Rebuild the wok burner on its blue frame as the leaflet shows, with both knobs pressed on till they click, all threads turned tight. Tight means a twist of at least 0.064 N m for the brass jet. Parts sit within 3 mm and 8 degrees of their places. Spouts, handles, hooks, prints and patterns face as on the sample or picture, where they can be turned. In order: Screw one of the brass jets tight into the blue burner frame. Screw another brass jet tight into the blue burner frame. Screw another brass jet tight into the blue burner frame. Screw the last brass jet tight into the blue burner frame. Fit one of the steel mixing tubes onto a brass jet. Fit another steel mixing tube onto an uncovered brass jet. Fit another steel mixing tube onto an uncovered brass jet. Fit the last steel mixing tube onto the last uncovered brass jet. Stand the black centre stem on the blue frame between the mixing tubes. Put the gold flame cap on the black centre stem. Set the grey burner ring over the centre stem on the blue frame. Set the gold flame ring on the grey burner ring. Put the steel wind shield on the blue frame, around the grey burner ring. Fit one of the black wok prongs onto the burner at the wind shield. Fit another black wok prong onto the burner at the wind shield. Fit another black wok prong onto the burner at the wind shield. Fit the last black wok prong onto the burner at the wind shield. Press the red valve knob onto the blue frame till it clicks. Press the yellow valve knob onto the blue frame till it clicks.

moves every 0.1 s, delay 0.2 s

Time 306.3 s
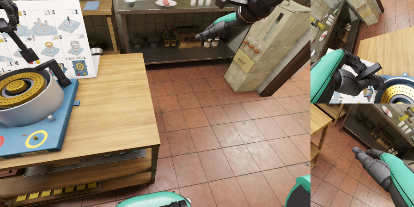C551 R553559360500600500482500598026t568588587i531626612m506634618r480626613l455607598e616521274 L400536339502600502427503431008t516465624i524441625m507441625r490458556l478458551e386533254 E490542

L444504504500493500500
L449515504500493501500
L459530504501493501500
L472543502501494501500
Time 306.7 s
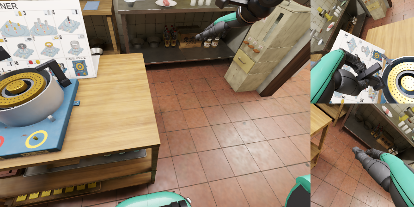C551 R553559360500600500482500598026t568588587i531626612m506634618r480626613l455607598e616521274 L376537340503600502434503425008t516465624i524441625m507441625r490458556l478458551e387527256 E490542

L485551501500494500500
L495548500500494500500
L500537500501495500500m498514493r500499500e490522483
L501522499501497500500
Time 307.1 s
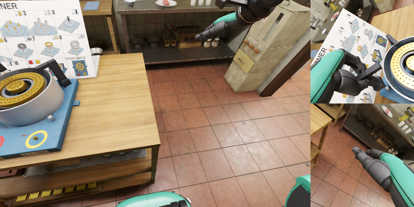C551 R553559360500600500482500598026t568588587i531626612m506634618r480626613l455607598e616521274 L364553341502600503441503419008t516465624i524441625m507441625r490458556l478458551e387532255 E490542

hold
L501500499
hold
hold
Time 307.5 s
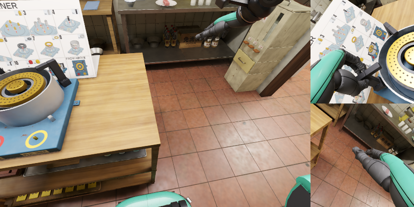C551 R553559360500600500482500598026t568588587i531626612m506634618r480626613l455607598e616521274 L363565341502600503445504417008t516465624i524441625m507442625r490457556l478458551e384538250 E490542

hold
hold
hold
L502497499
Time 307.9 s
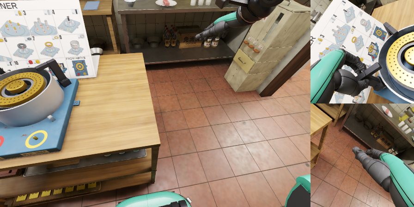C551 R553559360500600500482500598026t568588587i531626612m506634618r480626613l455607598e616521274 L363565341502600503445504417008t515465624i524441625m507442625r490457556l478458551e384538250 E490542

hold
hold
L500498500
hold
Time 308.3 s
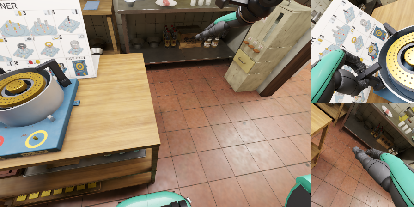C551 R553559360500600500482500598026t568588587i531626612m506634618r480626613l455607598e616521274 L364565341502600503445504417008t516465624i524441625m507442625r490457556l478458551e384538250 E490542

L501499499499501501500
L502500498498503502500
L502503498498504502500
L501506499
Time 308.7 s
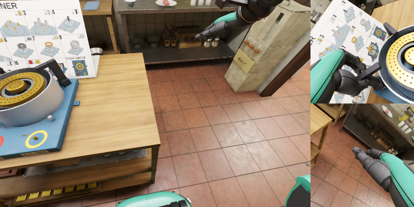C551 R553559360500600500482500598026t568588587i531626612m506634618r480626613l455607598e616521274 L364565341502600503445503417008t515465624i524441625m507442625r490457556l478458551e384538250 E490542

L500508499
L500508499
L500508499
L501508500
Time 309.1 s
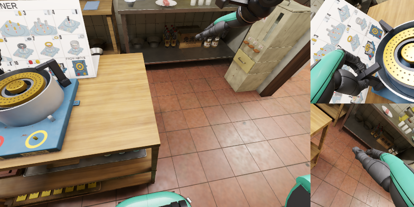C551 R553559360500600500482500598026t568588587i531626612m506634618r480626613l455607598e616521274 L364567340500600501442501419008t515465624i524441625m507442625r490457556l478458551e384539251 E490542

L501507500
L501505499
L500501499t501477490i498510496m499515492
L500501499
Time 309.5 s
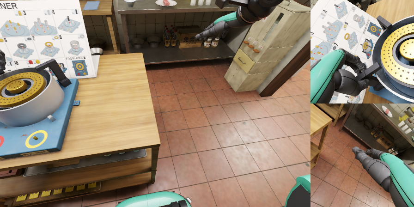C551 R553559360500600500482500598026t568588587i531626612m506634618r480626613l455607598e616521274 L364572340500600501442501419008t516465624i524441625m507442625r490457556l478458551e384541250 E490542

hold
hold
L500498500
hold
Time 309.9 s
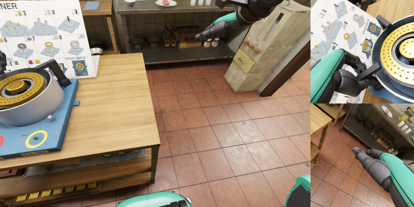C551 R553559360500600500482500598026t568588587i531626612m506634618r480626613l455607598e616521274 L364573341500600501442501419008t515465624i523441625m508442625r490457556l478458551e384541250 E490542

hold
hold
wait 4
L500501499t501483494i499506498m497511494
Lt500495499i500502500m499503499
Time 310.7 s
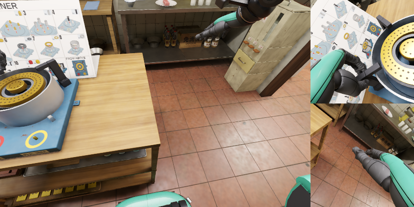C551 R553559360500600500482500598026t568588587i531626612m506634618r480626613l455607598e616521274 L364572341500600501442501419008t516465624i523441625m509442625r490457556l478458551e384541251 E490542

L500502499t500501500i500499500m501500500
L500500499t500501500i500499500m501499500
L500489499t500502500i500498500m501498500
L501476496t500502500i500498500m500498500
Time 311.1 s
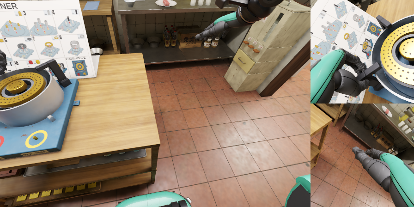C551 R553559360500600500482500598026t568588587i531626612m506634618r480626613l455607598e616521274 L364573341500600501442501419011t516466624i524440625m508441625r490457556l478458551e384541251 E490542

L509469485t500502499i500498499m500498499
L517471470m500498499
L523481458t500501500i500499500m500498500r500501502l500501502
L526491454i500500501m499499501r500503504l500501503
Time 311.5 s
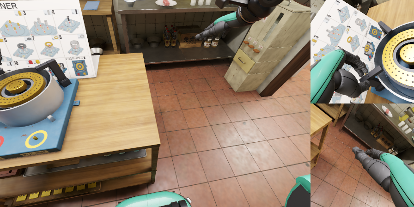C551 R553559360500600500482500598026t568588587i531626612m506634618r480626613l455607598e616521274 L365565338500600501442501419016t515468624i524438625m509438625r490457556l478458551e383539248 E490542

L523498461m498500501r500502507l501503504
L518500472m498500500l501501505
L510500485r500500504
Ll500500503
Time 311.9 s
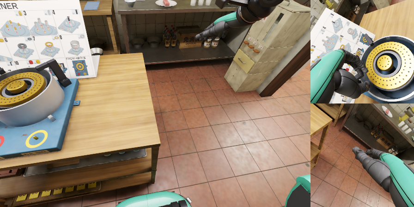C551 R553559360500600500482500598026t568588587i531626612m506634618r480626613l455607598e616521274 L375560323499600501442501419018t515470624i524437625m508436626r490460560l478460554e376540228 E490542

Li500499500r500500502
L500500500l500500502
hold
B499501499
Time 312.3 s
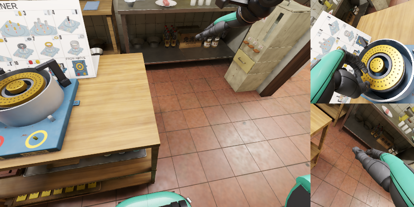C551 R553559360500600500482500598026t568588587i531626612m506634618r480626613l455607598e616521274 L377560319500600501442501419018t515470624i524437625m507436625r490460565l478461558e375539223 E490542

B498506498
B496512495
B494519492
B491526489
